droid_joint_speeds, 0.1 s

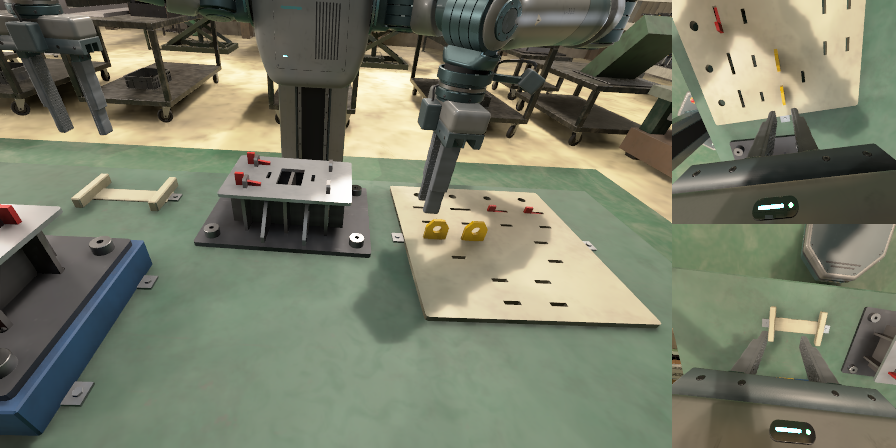R joints 108 66 -102 117 -81 91 -127, 508 -378 134, 0 0 -100, 4 100 0, 60. L joints 94 42 -93 101 93 -88 -32, 617 227 80, 0 -1 -100, 100 -1 0, 28. Torso joints 641. Camera 1072 51 358, -80 4 -60, 1 100 6

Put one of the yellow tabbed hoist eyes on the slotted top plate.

[0.00, 0.00, 0.00, 0.00, 0.00, 0.00, 0.00, 0.53, -0.22, 0.04, -0.04, -0.03, -0.18, 0.16, -0.06, 0.78, 0.001]
